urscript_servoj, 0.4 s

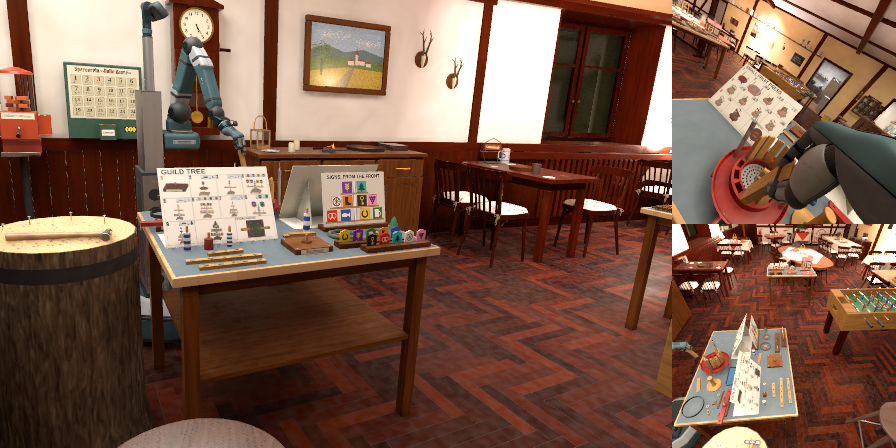R joints 66 15 142 -25 14, 261 -406 1039, 22 -14 -97, 21 -96 19, 11, tips 15 29 124, 15 65 125, 6 45 63. Torso joints 724. Base. Camera -481 -2678 1311, 48 84 -25, 88 -48 5
servoj([1.1599, 0.2545, 2.4782, -0.4423, 0.2420])
rq_move(225)
set_thumb([0.015, 0.029, 0.124])
set_index([0.015, 0.065, 0.125])
set_middle([0.006, 0.045, 0.063])
set_torso([0.724])
set_base([0.000, 0.000, 0.0000])

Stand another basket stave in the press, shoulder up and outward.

servoj([1.1322, 0.4432, 2.3555, -0.5166, 0.2486])
rq_move(255)
set_thumb([0.016, 0.037, 0.122])
set_index([0.016, 0.056, 0.123])
set_middle([0.006, 0.044, 0.063])
set_base([0.000, 0.000, -0.0005])
